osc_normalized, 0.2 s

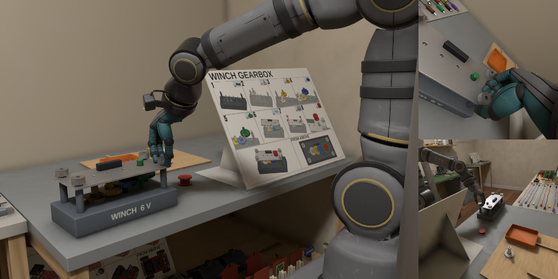R 443 93 99, -2 0 -100, 98 -19 -2, 26, tips 13 21 104, 20 60 105, 5 59 105. Base. Camera -160 508 290, 73 -65 -20, -67 -75 -1

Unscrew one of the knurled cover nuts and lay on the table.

[0.002, -0.001, 0.001, -0.009, 0.004, -0.657, 0.34, 0.000, 0.000, 0.000, 0.000, 0.000, 0.000, 0.006, 0.004, -0.002, 0.000, 0.000, 0.000]
